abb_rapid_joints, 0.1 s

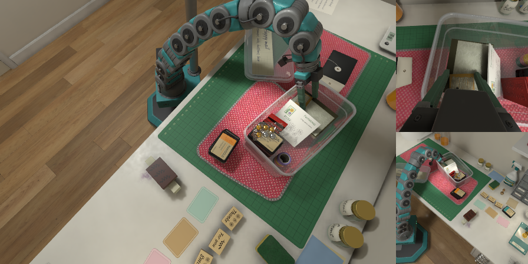R joints -35 10 -10 7 12 30 18, 468 524 837, 42 33 -85, 58 -81 -2, 62. Torso joints 172. Camera 801 97 1459, -39 3 -92, 12 99 -2
MoveAbsJ [-34.5,9.5,-10.2,7.0,11.5,29.7,17.7], vmax, fine, tool0;
g_MoveTo 61.9;
Set_torso [172.4];

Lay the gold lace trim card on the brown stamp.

MoveAbsJ [-34.5,9.6,-10.3,7.0,11.5,29.7,17.7], vmax, fine, tool0;
g_MoveTo 54.5;
